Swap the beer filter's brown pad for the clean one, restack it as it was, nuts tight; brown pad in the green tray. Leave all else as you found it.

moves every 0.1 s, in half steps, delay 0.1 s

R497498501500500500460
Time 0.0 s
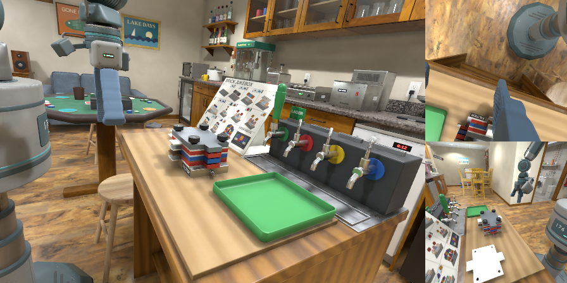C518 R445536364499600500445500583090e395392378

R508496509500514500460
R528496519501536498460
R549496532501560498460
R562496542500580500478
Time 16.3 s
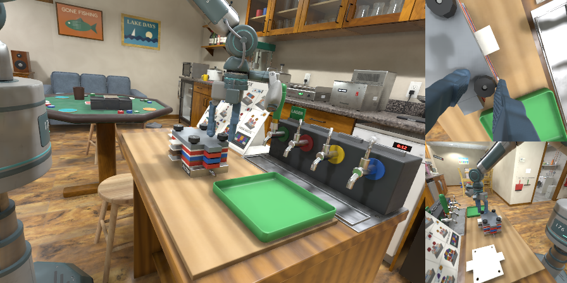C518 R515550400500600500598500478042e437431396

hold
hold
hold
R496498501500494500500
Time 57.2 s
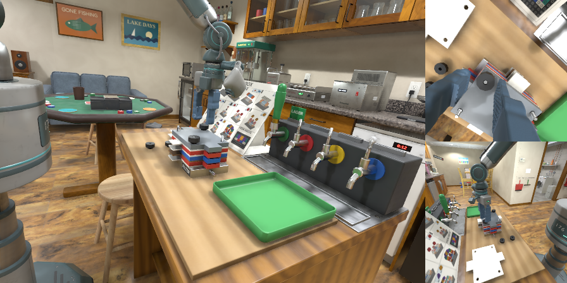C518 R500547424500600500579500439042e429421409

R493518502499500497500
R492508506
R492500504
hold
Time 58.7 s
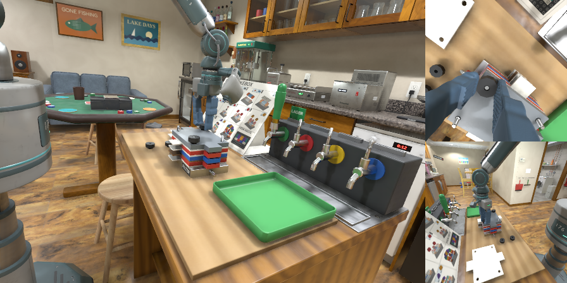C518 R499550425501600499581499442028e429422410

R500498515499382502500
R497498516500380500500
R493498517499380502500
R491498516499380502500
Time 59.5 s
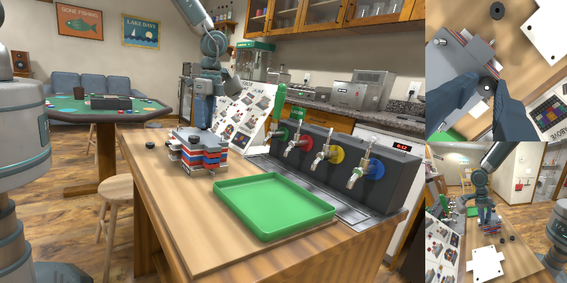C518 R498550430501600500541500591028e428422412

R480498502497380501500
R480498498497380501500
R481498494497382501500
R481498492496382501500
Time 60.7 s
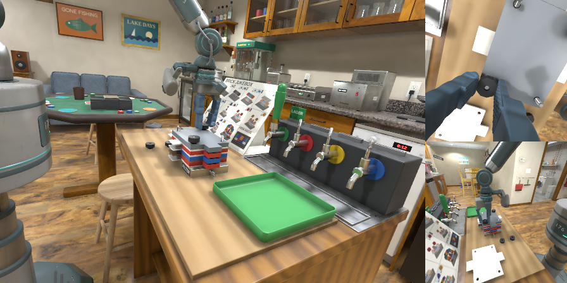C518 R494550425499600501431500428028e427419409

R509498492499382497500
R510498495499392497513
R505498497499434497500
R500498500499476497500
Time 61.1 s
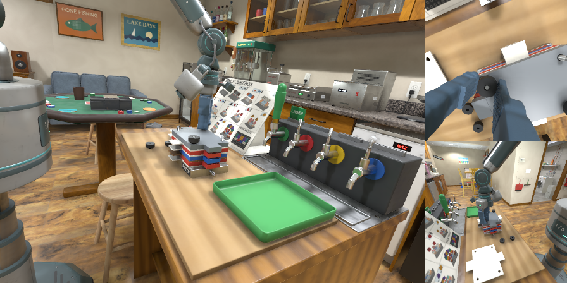C518 R496550424499600500496500400028e428420409

hold
hold
hold
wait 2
R497498497501510498500
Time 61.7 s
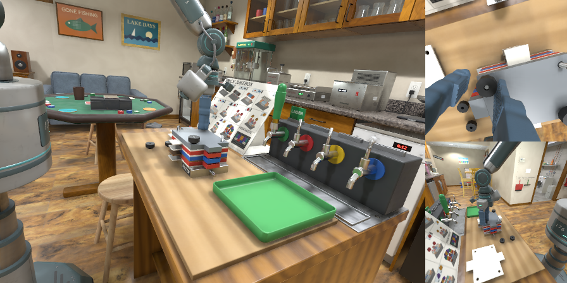C518 R496550423500600499497499400042e428420409

R494498494501526498500
R487498496500564500500
R482498503502600501500
R480498511502616501500
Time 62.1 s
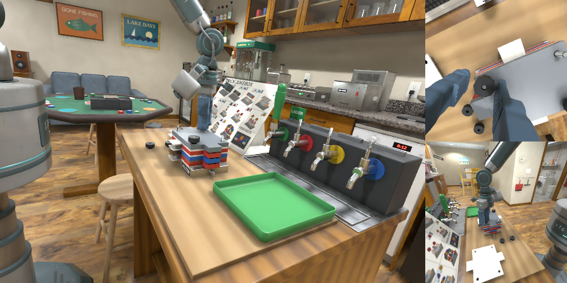C518 R495550423500600499474500403042e427419408

R483496514500620500500
R486496517500620500500
R490498518501620498500
R494498519503620499500
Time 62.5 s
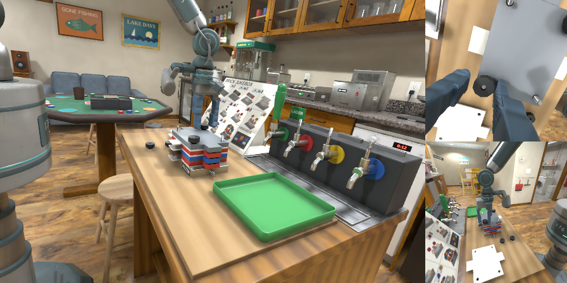C518 R492550425500600499409500459042e426418410

R498496520502620501500
R502496520502620501500
R507498517501620498500
R510498514501620498500
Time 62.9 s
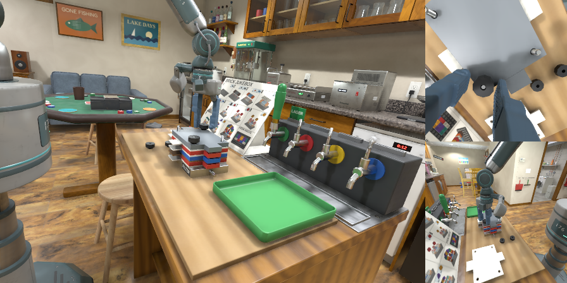C518 R492550430500600499417500555042e426419413

R513498512503620499500
R514498509503620499500
R516496503503620499500
R517496499500620500500
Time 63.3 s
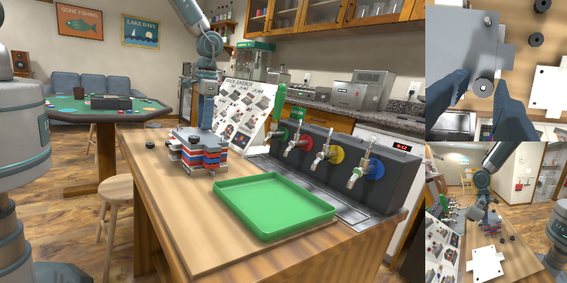C518 R496550432500600500491500600042e428421413

R516496495500620500500
R513498491501620498500
R510498486501620498500
R507496483501620498500
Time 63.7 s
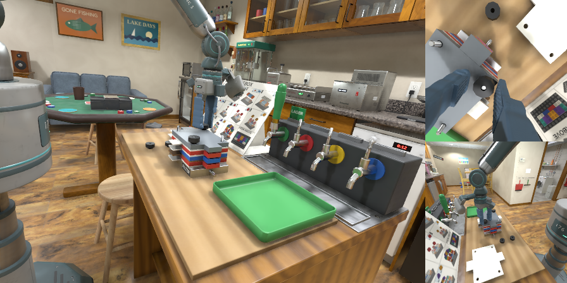C518 R499550430500600500572500569042e429423412

R505496483501616498500
R502496488501588498500
R498498493500554500500
R494498498500526500500
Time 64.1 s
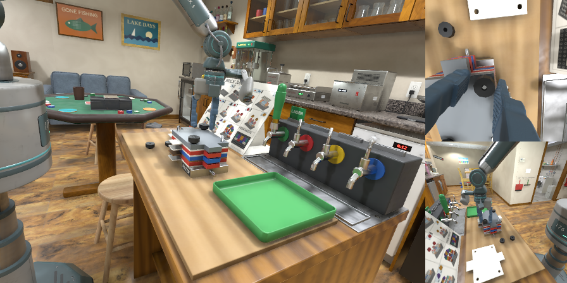C518 R501550427500600500600500503042e430424410

R492496500500508500460
R492496500
hold
hold
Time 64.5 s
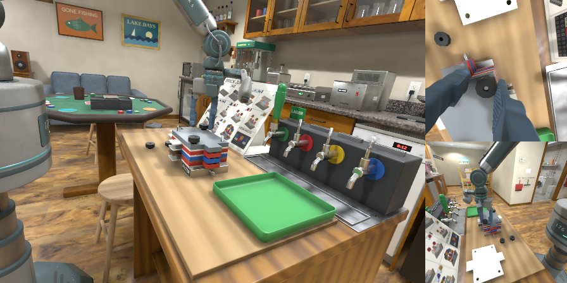C518 R500550427500600500600500495040e429423410

hold
hold
R497498501500492500500
R496498505498458499500
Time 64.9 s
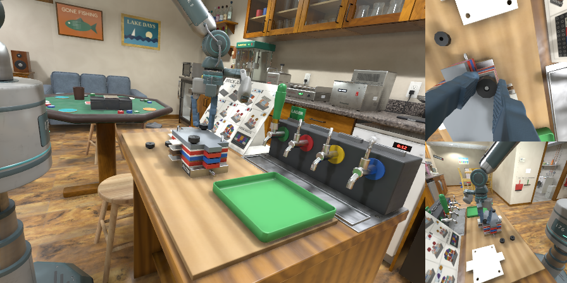C518 R500550427501600500600499495028e429423410

R495498511497422501500
R491498514497396501500
R490498514500384500500
R486498512499382502500
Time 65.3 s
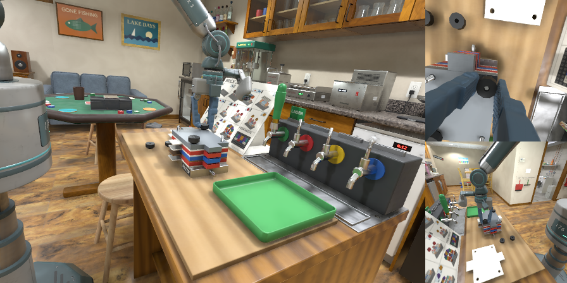C518 R499550429501600500584500554028e429423412

R484498510499382502500
R481498507497380501500
R480498504497380501500
R481498500497380501500
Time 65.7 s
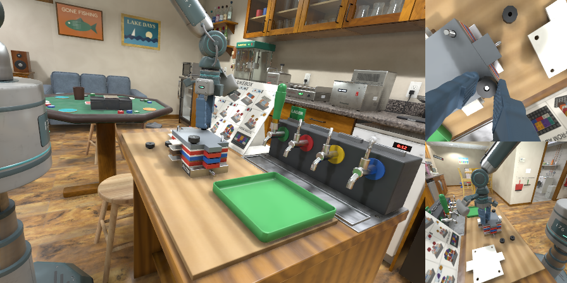C518 R497550431501600500521500598028e428421412

R482498497497380501500
R483498495497380501500
R484498491496380501500
R487498488496380499500
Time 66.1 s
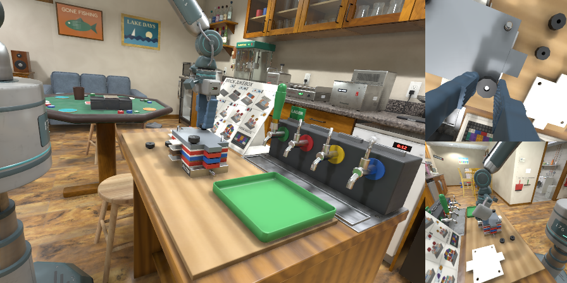C518 R494550430500600501437500578028e427420412

R490498486496380499500
R494498486496380499500
R496498486496380499500
R500498485497380497500
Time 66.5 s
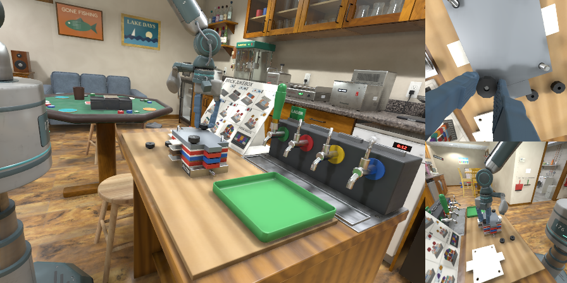C518 R493550427500600501400500499028e426419410

R502498486497380497500
R505498489497380497500
R507498492499382497500
R508498494499392497500
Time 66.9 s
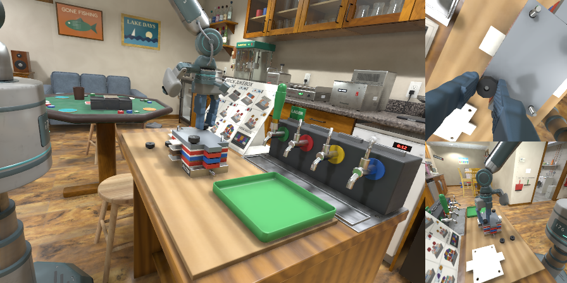C518 R494550424499600500447500415028e427419409

R508498496499412497513
R503498499499448497500
hold
hold
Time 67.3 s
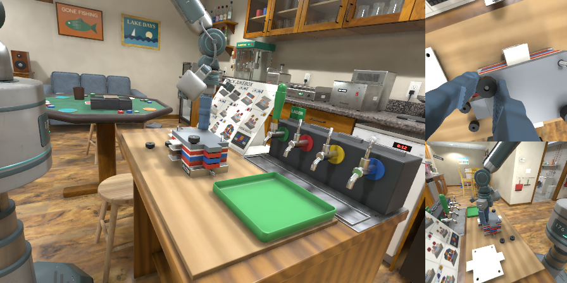C518 R496550424499600500496500400033e428420409

hold
hold
R497498497500510500500
R494498494500526500500
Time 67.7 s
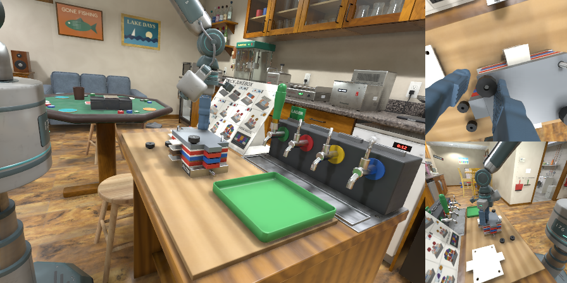C518 R496550423500600500496500400042e428420409

R489498496501564498500
R482496503501600498500
R480498511500616500500
R483498514502620501500
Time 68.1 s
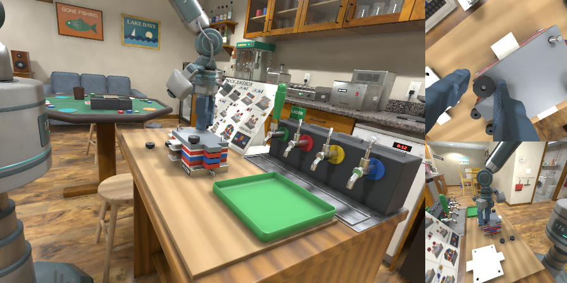C518 R494550423501600500454500411042e427419409

R486498517502620501500
R490496518502620501500
R493496521500620500500
R498496520501620498500
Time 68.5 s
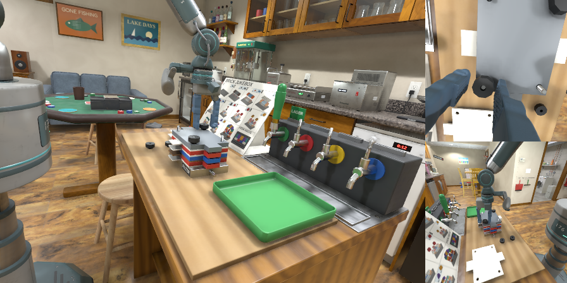C518 R492550426500600500402500480042e426418410

R503498518501620498500
R507498517503620499500
R510498514502620501500
R513496512502620501500
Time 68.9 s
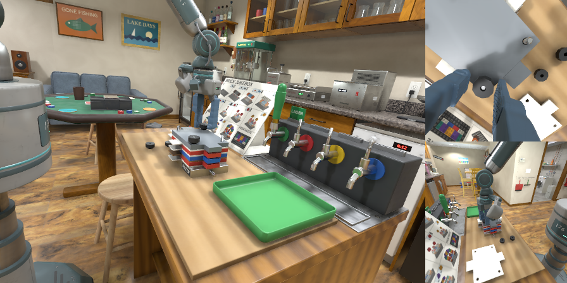C518 R493550431500600499431501572042e427420413

R514498509501620498500
R515496505501620498500
R515496498501620498500
R517496493501620498500
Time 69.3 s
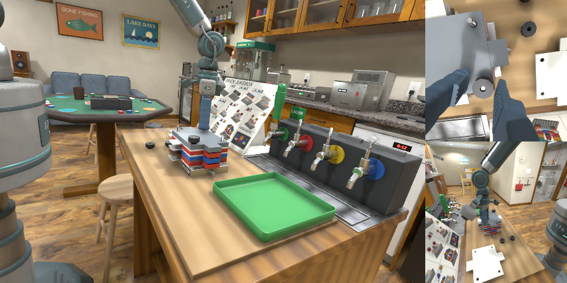C518 R497550432500600499514501599042e428422413

R514498490501620498500
R512498489501620498500
R509498486501620498500
R505496483501614498500
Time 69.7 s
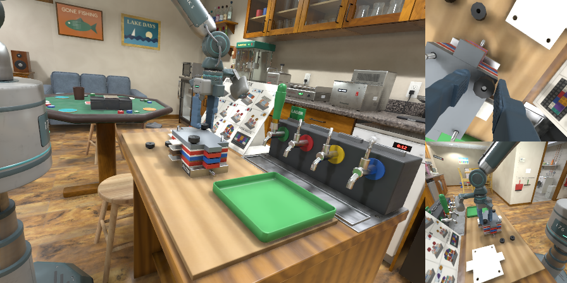C518 R500550430500600499580500560042e429423412

R502496486501588498500
R499496491500556500500
R492496498500528500500
R490498499500508500460
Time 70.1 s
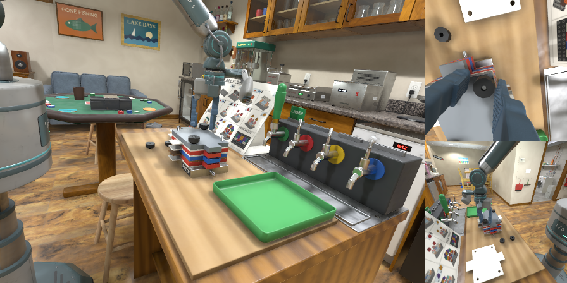C518 R501550427500600500600500496042e430423410

hold
R496498501
hold
R497496501500494500500
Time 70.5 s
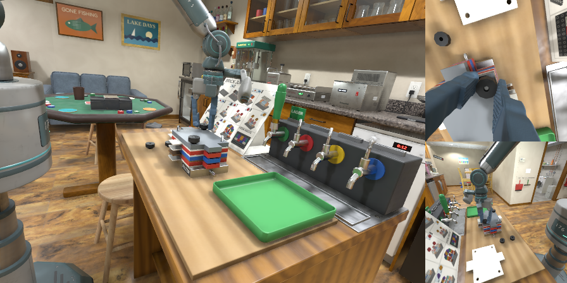C518 R500550427500600500600500495029e429423410

R496496507500460500500
R495496511500420500500
R491496514498394499500
R490496514498384499500
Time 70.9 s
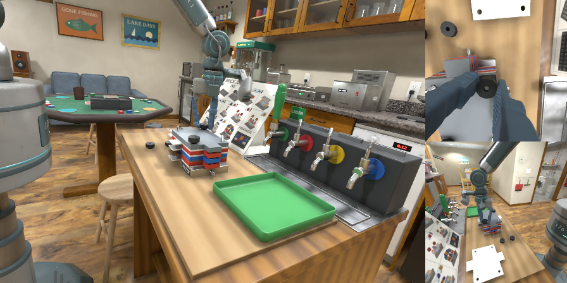C518 R500550428501600500597499525028e429423411

R486496512497382501500
R484496510499382502500
R481496507499380502500
R480496504497380501500
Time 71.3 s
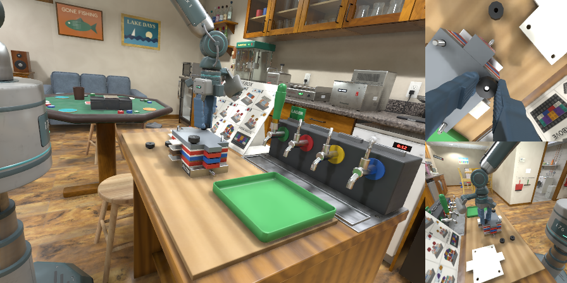C518 R498550431501600500533500594028e428421412

R481496500497380501500
R480496496497380501500
R481496494497380501500
R484498491496380501500
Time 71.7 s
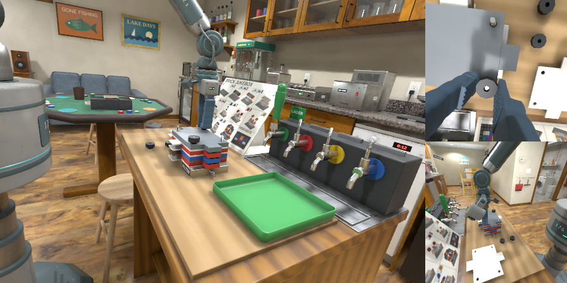C518 R494550430500600501446499584028e427420412

R487498488496380499500
R490496486496380499500
R492496485496380499500
R497496484496380499500
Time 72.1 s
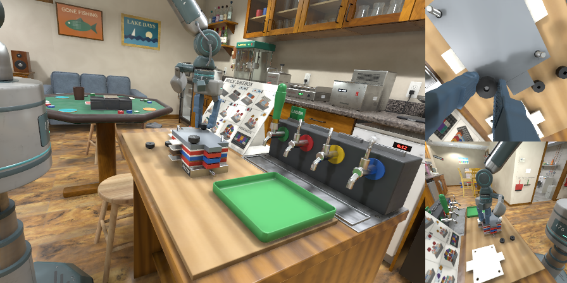C518 R493550428500600501401500511028e426419410

R500496485496380499500
R502496486497380497500
R505496489497380497500
R507496492499382497500
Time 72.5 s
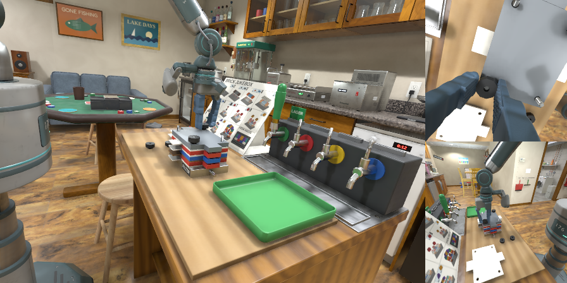C518 R494550425500600500429500429028e427419409

R508496494499392497500
R508496496499410497513
R503496499499448497500
R500496500499482497500
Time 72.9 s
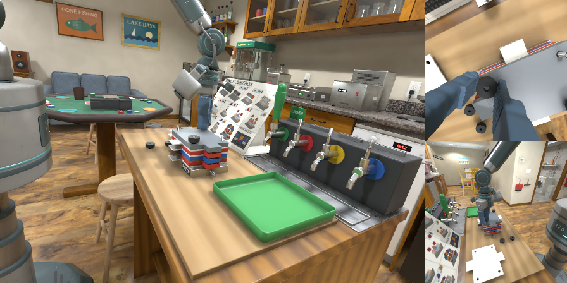C518 R496550423499600500494500400040e428420409

hold
hold
hold
R499498497501512498500
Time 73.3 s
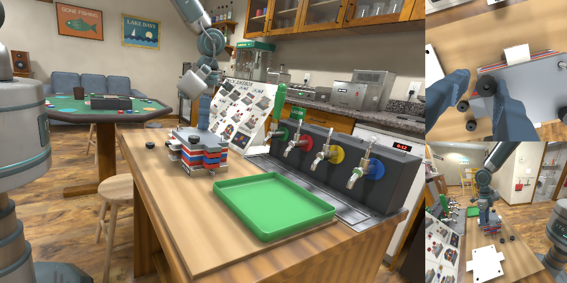C518 R496550423500600499498499400042e428420409

R495498494501528498500
R489498496500564500500
R482498503502600501500
R480498511502616501500
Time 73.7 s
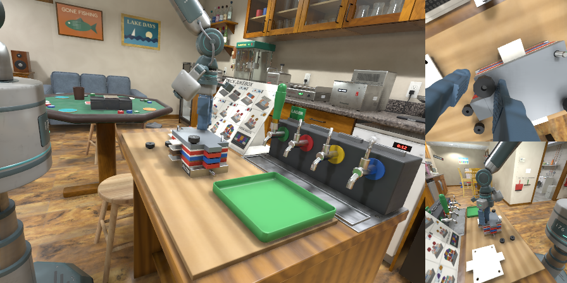C518 R495550423500600499474500403042e427419408

R481496513500620500500
R486496517500620500500
R490498518500620500500
R494498519503620499500
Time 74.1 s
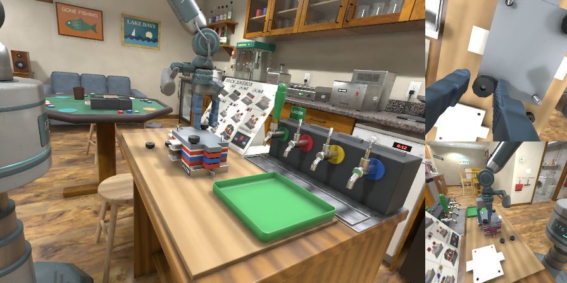C518 R492550425500600499409500459042e426418410

R498496520503620499500
R502496520502620501500
R507498517502620501500
R510498514500620500500
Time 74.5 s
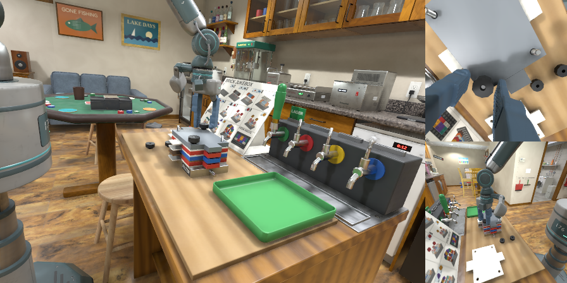C518 R492550430500600500416500555042e426419412

R513496512501620498500
R514498509501620498500
R516498503501620498500
R517496499503620499500
